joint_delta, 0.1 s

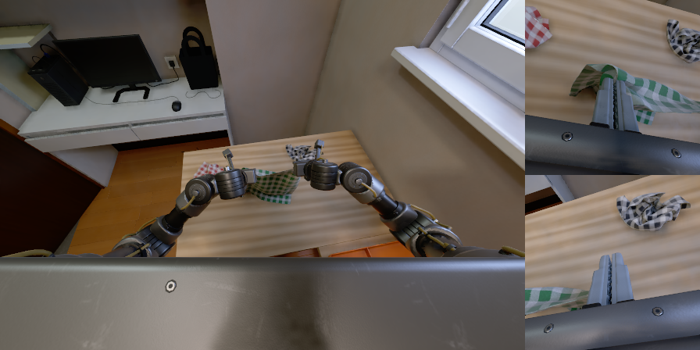R joints 25 29 -44 119 -39 -76 85, 536 -157 240, 72 10 -69, 13 -99 -1, 2. L joints 19 13 -42 120 -35 -92 84, 487 68 238, 65 -9 -76, 2 -99 14, 2. Torso joints 914. Base. Head 0 58. Camera 119 0 815, 53 0 -85, 0 -100 0

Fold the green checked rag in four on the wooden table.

R567517393416618563469502 L523491518419496537479502 B500500500
